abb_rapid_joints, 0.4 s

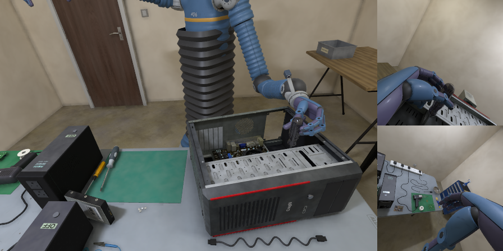R joints 106 19 -83 75 -109 84 -124, 869 12 628, 0 0 -100, 100 0 0, 116, tips 15 -27 139, 23 111 142, 6 111 142, -11 112 137. L joints -5 22 50 101 25 -30 74, 522 901 238, 98 6 -20, 4 -100 -8, 29, tips 15 -21 145, 24 -66 142, 7 -65 142, -9 -36 58. Torso joints 469. Camera 1057 1096 598, -50 -67 -55, -76 64 -9
T_ROB_R: MoveAbsJ [106.0,18.7,-83.4,74.6,-109.1,84.4,-124.4], vmax, fine, tool0;
T_ROB_R: g_MoveTo 116.2;
T_ROB_R: Set_thumb [15.0,-27.0,138.7];
T_ROB_R: Set_index [23.0,110.7,142.2];
T_ROB_R: Set_middle [6.1,111.0,142.1];
T_ROB_R: Set_ring [-10.6,111.5,137.5];
T_ROB_L: MoveAbsJ [-4.9,22.1,50.3,101.3,24.9,-30.3,74.5], vmax, fine, tool0;
T_ROB_L: g_MoveTo 29.0;
T_ROB_L: Set_thumb [15.5,-21.4,145.1];
T_ROB_L: Set_index [23.8,-65.9,142.2];
T_ROB_L: Set_middle [6.8,-65.0,141.8];
T_ROB_L: Set_ring [-9.0,-35.9,57.9];
Set_torso [468.8];

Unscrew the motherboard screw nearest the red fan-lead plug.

T_ROB_R: MoveAbsJ [106.0,18.8,-83.4,74.7,-109.1,84.4,-124.4], vmax, fine, tool0;
T_ROB_L: MoveAbsJ [-4.8,22.4,50.7,101.9,25.0,-31.3,74.6], vmax, fine, tool0;
T_ROB_L: g_MoveTo 13.8;
T_ROB_L: Set_thumb [14.4,-41.1,144.5];
T_ROB_L: Set_index [21.9,-53.4,138.2];
T_ROB_L: Set_middle [5.9,-53.4,136.7];
T_ROB_L: Set_ring [-9.0,-36.0,57.8];
